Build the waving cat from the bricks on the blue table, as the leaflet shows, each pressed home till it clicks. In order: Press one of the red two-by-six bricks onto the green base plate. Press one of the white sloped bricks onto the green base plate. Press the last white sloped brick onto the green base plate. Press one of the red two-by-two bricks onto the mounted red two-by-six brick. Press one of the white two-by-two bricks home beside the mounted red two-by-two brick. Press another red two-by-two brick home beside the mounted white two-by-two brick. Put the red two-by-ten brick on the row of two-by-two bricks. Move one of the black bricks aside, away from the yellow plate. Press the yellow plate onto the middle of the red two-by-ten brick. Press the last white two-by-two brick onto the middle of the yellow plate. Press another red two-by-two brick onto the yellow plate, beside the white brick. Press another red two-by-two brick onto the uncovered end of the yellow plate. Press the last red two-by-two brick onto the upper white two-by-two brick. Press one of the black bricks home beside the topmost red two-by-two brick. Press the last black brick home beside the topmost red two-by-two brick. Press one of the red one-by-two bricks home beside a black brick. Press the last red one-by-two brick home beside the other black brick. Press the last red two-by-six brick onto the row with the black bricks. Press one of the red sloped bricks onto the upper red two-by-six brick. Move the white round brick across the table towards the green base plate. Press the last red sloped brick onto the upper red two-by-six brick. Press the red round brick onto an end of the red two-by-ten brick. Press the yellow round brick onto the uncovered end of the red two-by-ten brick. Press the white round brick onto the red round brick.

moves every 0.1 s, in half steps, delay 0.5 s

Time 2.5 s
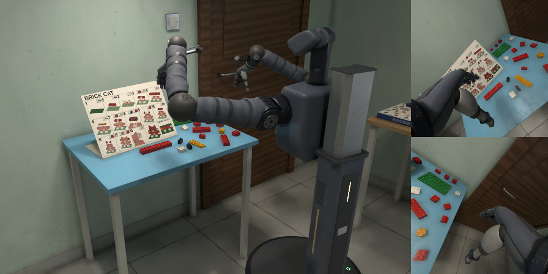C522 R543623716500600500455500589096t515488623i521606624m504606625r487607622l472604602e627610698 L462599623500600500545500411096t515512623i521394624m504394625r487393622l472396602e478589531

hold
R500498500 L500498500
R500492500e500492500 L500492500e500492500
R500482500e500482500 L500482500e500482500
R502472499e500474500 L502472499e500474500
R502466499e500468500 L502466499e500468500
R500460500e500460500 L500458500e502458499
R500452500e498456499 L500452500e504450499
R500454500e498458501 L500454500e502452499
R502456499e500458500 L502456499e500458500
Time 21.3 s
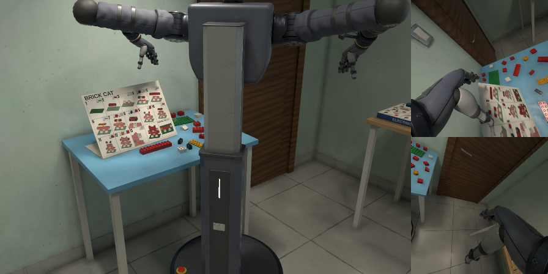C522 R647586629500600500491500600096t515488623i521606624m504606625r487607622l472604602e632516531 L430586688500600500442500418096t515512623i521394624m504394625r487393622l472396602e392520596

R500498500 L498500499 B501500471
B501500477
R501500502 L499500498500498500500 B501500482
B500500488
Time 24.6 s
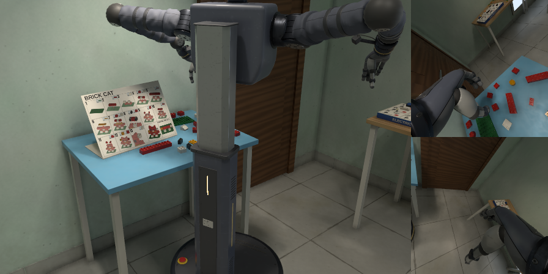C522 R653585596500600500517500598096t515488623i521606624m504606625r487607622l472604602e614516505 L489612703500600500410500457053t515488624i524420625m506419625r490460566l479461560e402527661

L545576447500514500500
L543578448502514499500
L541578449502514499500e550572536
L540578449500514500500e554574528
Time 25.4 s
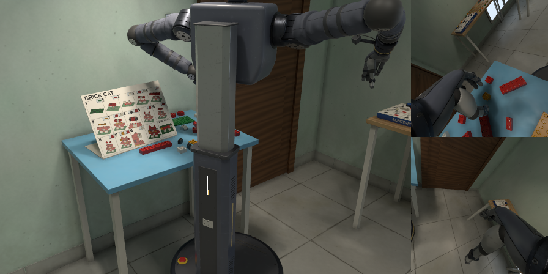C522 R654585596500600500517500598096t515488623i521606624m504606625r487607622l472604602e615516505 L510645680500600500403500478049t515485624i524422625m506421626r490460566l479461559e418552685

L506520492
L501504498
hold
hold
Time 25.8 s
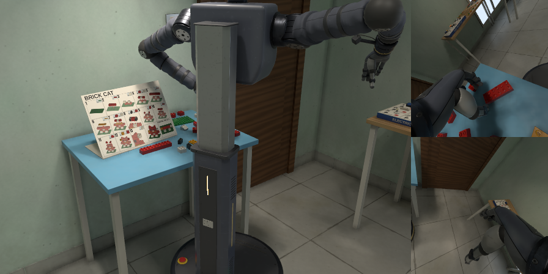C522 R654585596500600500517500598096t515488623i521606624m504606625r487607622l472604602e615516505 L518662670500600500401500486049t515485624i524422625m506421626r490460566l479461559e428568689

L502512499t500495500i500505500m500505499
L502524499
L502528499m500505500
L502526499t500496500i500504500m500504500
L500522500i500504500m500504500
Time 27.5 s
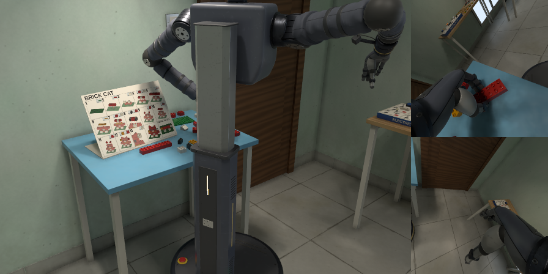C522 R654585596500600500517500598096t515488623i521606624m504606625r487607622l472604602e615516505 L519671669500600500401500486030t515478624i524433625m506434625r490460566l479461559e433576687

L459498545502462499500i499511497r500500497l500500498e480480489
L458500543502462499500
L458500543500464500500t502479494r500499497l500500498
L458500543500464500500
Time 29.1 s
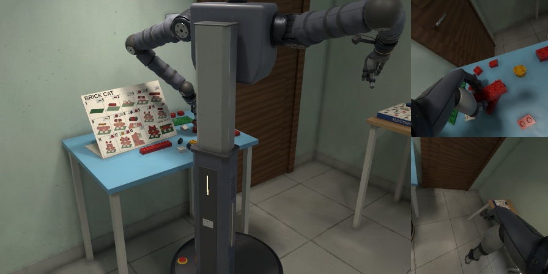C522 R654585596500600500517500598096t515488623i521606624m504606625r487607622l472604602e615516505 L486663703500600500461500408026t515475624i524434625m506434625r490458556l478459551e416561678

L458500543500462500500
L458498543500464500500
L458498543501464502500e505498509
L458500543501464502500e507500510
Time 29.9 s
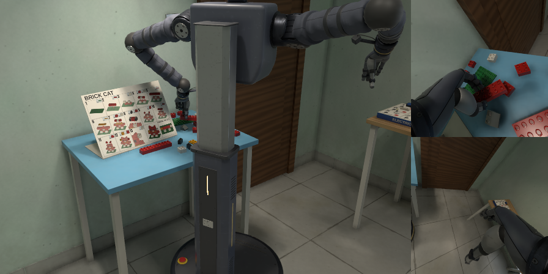C522 R654585596500600500517500598096t515488623i521606624m504606625r487607622l472604602e615516505 L467663722500600499516499401026t515475624i524434625m506434625r490458556l478459551e415559679

L469518530500490500500
L482514518
hold
hold
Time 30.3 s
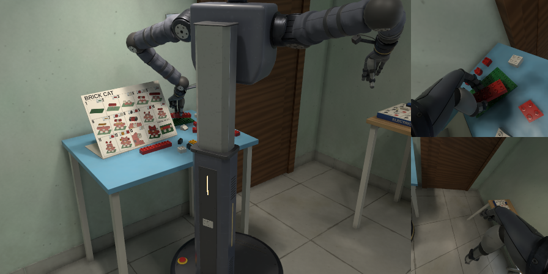C522 R654585596500600500517500598096t515488623i521606624m504606625r487607622l472604602e615516505 L457663733500600500545500411026t515475624i524434625m506434625r490458556l478459551e418560681

hold
hold
L499500504502496499500t503474492i499513496m500512495r500499500
L498502507502494499500t504466487i498517495m500516493
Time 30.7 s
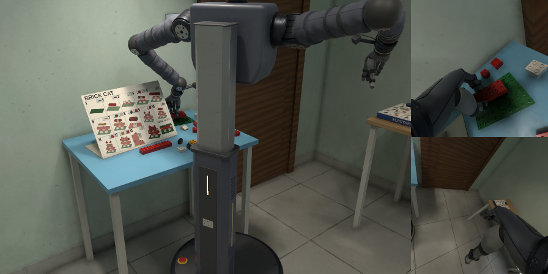C522 R653585596500600500517500598096t515488623i521606624m504606625r487607622l472604602e615516505 L452666738500600499552499415026t515475624i524434625m506434625r490458556l478459551e418562681

L499506504500496500500t504465486i498518494m499517493
L501510502t504464485i497519494m499518492
L500512500
L499512498
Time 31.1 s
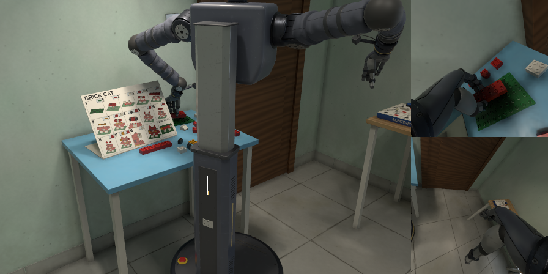C522 R654585596500600500517500598096t515488623i521606624m504606625r487607622l472604602e615516505 L452666738500600500552500415026t515475624i524434625m506434625r490458556l478459551e418562681

L498512499
L500512500
L500510500
L502508499
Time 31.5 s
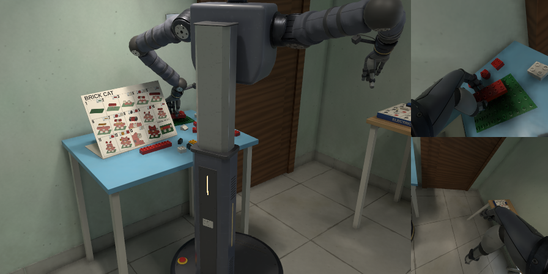C522 R653585596500600500517500598096t515488623i521606624m504606625r487607622l472604602e615516505 L452667739500600500555500416026t515474624i524434625m506434625r490457556l478459551e419563682

L500506500
hold
hold
R500500500 L500502500499502502500
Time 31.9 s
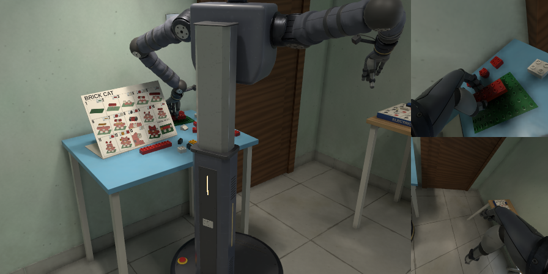C522 R654585596500600500517500598096t515488623i521606624m504606625r487607622l472604602e615516505 L452670739500600500555500416025t515474624i524434625m507434625r490457556l478459551e420565682

L501502502499506502500
L502502501
L502502499500504500500
L501502498
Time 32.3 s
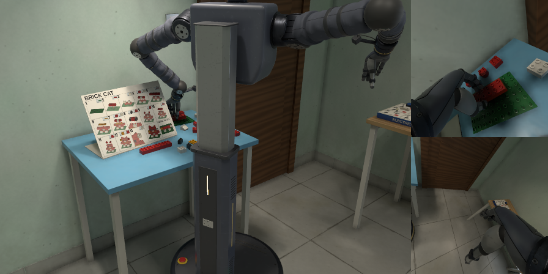C522 R654585596500600500517500598096t515488623i521606624m504606625r487607622l472604602e615516505 L452671739501600500554500416025t515474624i524434625m507434625r490457556l478459551e420566682

hold
L500502500
L498502501
hold
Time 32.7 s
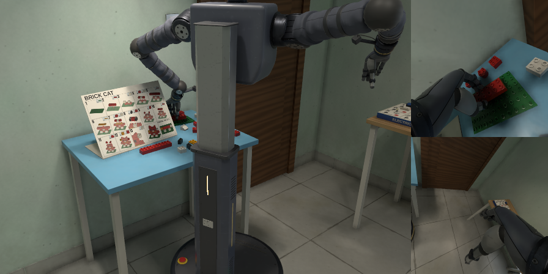C522 R654585596500600500517500598096t515488623i521606624m504606625r487607622l472604602e614516505 L452671739500600500552500415025t515474624i524434625m507434625r490457556l478459551e420566682

L500504500
L500510500
L500514500
R499500502 L500520500t505464485l500499500
L500526500
R498498507 L499526498
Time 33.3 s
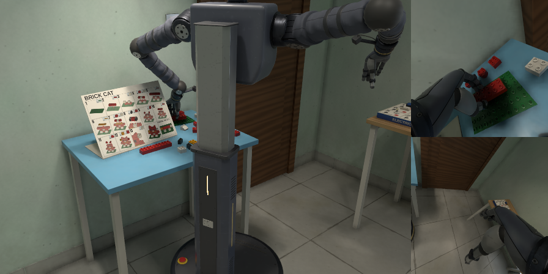C522 R654585596500600500517500598096t515488623i521606624m504606625r487607622l472604602e614516505 L452671739500600500551500414025t515474624i524434625m507434625r490457556l478459551e420565682

R498498507 L500526500
hold
L502522499
hold
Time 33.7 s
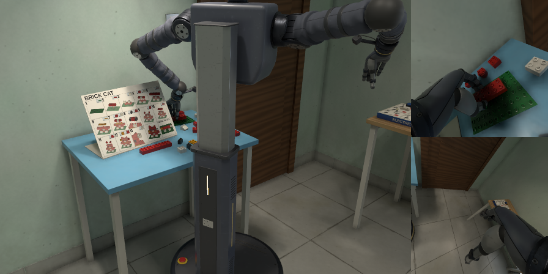C522 R654586595500600500517500598096t515488623i521606624m504606625r487607622l472604602e614516505 L452671739500600501552501414025t515474624i524434625m507434625r490457556l478458551e421566682

hold
L502526499
L502530499
L502530499
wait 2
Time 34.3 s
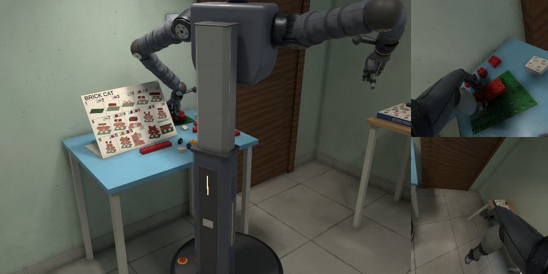C522 R654586595500600500517500598096t515488623i521606624m504606625r487607622l472604602e615516505 L452672739500600501552501414025t515474624i524434625m507434625r490457556l478458551e421567681

L502532499
L502536499
L502536499
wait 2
L501520498t503471490i498513496m499512496
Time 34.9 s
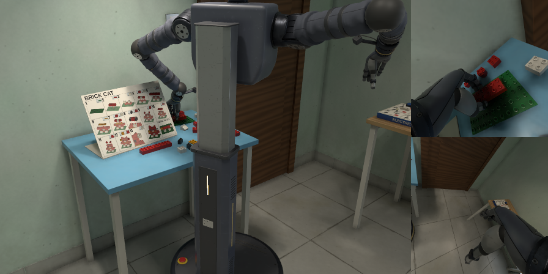C522 R654586595500600500517500598096t515488623i521606624m504606625r487607622l472604602e615516505 L452672739500600501552501414025t515475624i524435625m507435624r490457556l478458551e421567682

L501508498t501490498i499504499m500504499
L501504498t500501500i500499500m500499500
L501502498t500502500i500498500m500498500
Lt500503500i500497500m500497500
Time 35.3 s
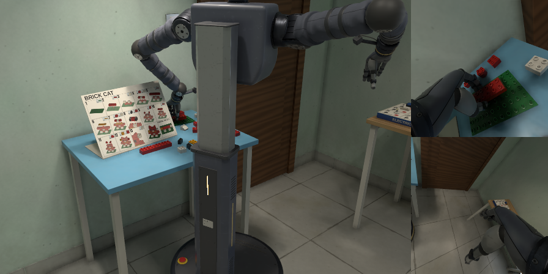C522 R654586595500600500517500598096t515488623i521606624m504606625r487607622l472604602e615516505 L452673739500600502552502414025t515476624i523436625m506436623r490457556l478458551e421568682

L504500499t500504500i500496500m500497500
R500500500 L517496508t500504500i500493500m500493501r500501502l501502503
L530494518t500502500r500502506l501503505e516506514
L533494522m500496501r500501504l500501503
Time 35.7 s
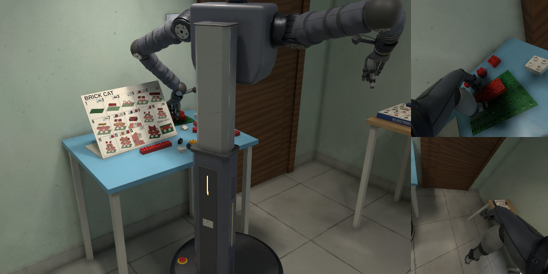C522 R654585596500600500517500598096t515488623i521606624m504606625r487607622l472604602e614516505 L452672739500600500551500414028t515477624i523435625m506435623r490457556l478458551e421567681

L526494519t500499500l500501505
L515498510r500500502
Ll501501504
Lr500500502
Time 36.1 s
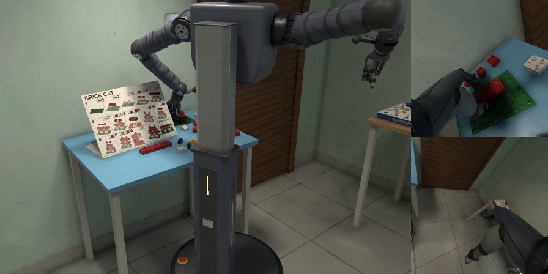C522 R654585596500600500517500598096t515488623i521606624m504606625r487607622l472604602e614516505 L453672739500600500551500414036t515481624i523430625m506430624r490457557l478458551e421567682

Lr500500502
Lt500496500i500503500m500503500r500501503l500500501
Li500504500m500504500r500501503
Lt500496500
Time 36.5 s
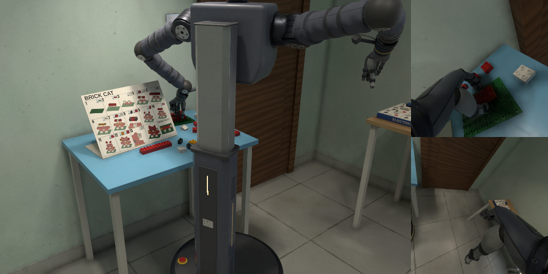C522 R654585596500600500517500598096t515488623i521606624m504606625r487607622l472604602e614516505 L459671743500600500551500414040t515481624i523426625m506426625r490459561l478461557e424569684

Lt500496500i500503500m500504500
L500500500i500503500m500504500
Lt500497500i500503500
L500500500t500502500i500504500m500499500
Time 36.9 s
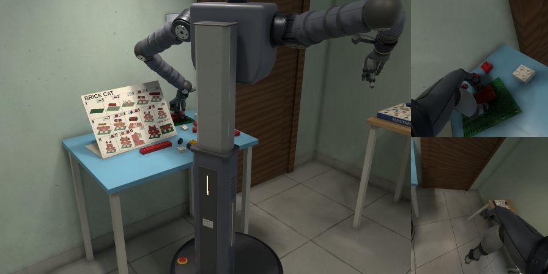C522 R653585596500600500517500598096t515488623i521606624m504606625r487607622l472604602e615516505 L459671743500600500551500414039t515480624i523426625m506427625r490459564l479461559e424569684

Lt500494499i500501500m500502499
Lt502479495i499508498m499509497r500500498l501499498
Lt503466487i498514495m499515494r500500497
Lt504464485i498517494m499517493l501500497
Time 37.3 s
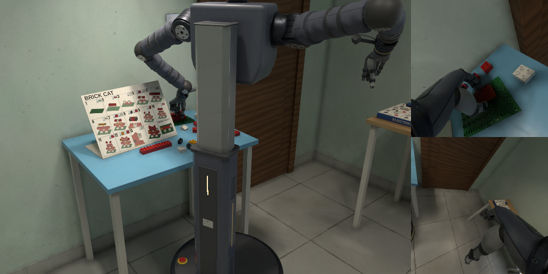C522 R654585596500600500517500598096t515488623i521606624m504606625r487607622l472604602e615516505 L459671743500600500551500414030t515476624i523431625m506432625r490460566l478461560e424569684

L500506500i498519494m500518493r500500497l500500497
L500514500m500519493r500500497
L499520498r500500497l500500498
L499528498m499518493r500500497l501499498
L502534499
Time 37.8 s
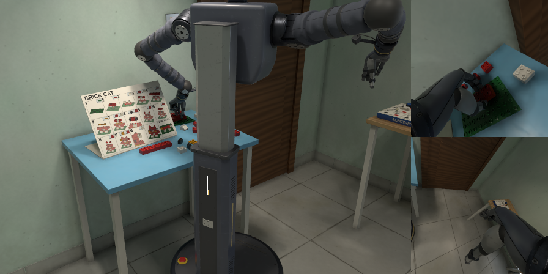C522 R654585596500600500517500598096t515488623i521606624m504606625r487607622l472604602e615516505 L459671743500600500551500414026t515473624i523432625m506432625r490460564l479460558e424569684

L502536499t503465485i498518494r500499497l500499498
hold
L501534498m499516494l500500498
R496498509
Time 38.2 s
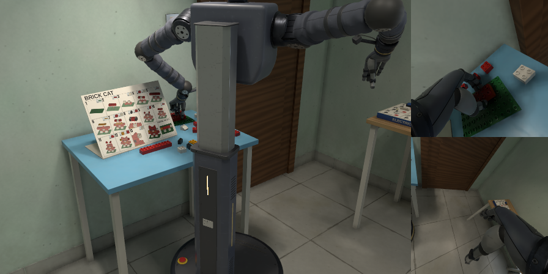C522 R654585595500600500517500598096t515488623i521606624m504606625r487607622l472604602e615516505 L459672743500600501552501414025t516473624i523433625m507433624r490460561l479460555e425570684

Lr499499499l500499499
hold
hold
L501520496t502481495i499508498m499508498
L501508496t500499500i500501500m500501500r501501500l500501500
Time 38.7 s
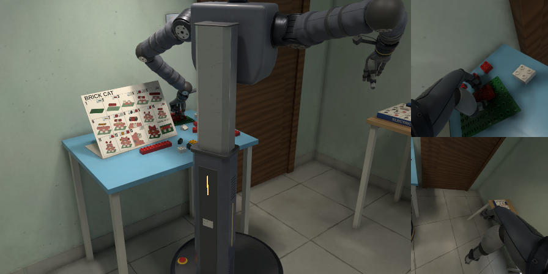C522 R654586595500600500517500598096t515488623i521606624m504606625r487607622l472604602e615516505 L459672744499600502552502414025t515474623i523434624m507434623r490459557l479459552e426571684

L501506498t500502500i500499500m500499500
R499498504 L501504496498500499500t500503500i500498500m500498500
L501500496t500503500i500497500m500497500
L499498496t500505500i500495500m500495500r500500502l501500502
L485496492t500504500i500495500m500495501r500501504l501502503
L471496485t500502500r499500507l501501505
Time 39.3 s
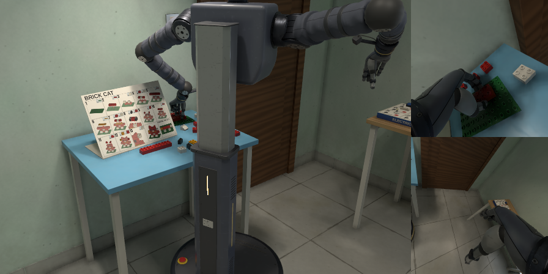C522 R654586595500600500517500598096t515488623i521606624m504606625r487607622l472604602e614516505 L459672744500600501552501414027t515475624i523433625m507433624r490458557l478458551e425570684

R498500501 L466498485l500501503
L473500485i501500501r499500504
L483498490t500500501r500500502l500500502
Lr500500502
